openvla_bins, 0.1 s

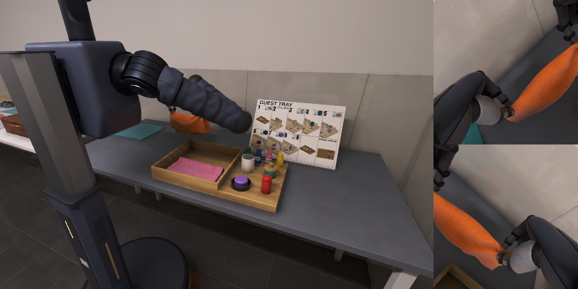R -85 -158 1101, -1 86 52, 23 -50 83, 0, tips 16 37 124, 16 56 124, 7 45 63, -10 42 56, -22 42 51. L -250 -189 1173, 10 89 45, -61 42 -68, 0, tips 15 -39 125, 16 -55 126, 6 -45 63, -10 -43 56, -22 -42 51. Base. Camera 534, -2 -90 -43

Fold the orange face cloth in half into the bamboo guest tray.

137 132 120 128 128 128 0 128 128 128 128 128 128 128 128 128 128 128 128 128 128 128 137 132 120 129 128 128 0 128 128 128 128 128 128 128 128 128 128 128 128 128 128 128 128 128 128
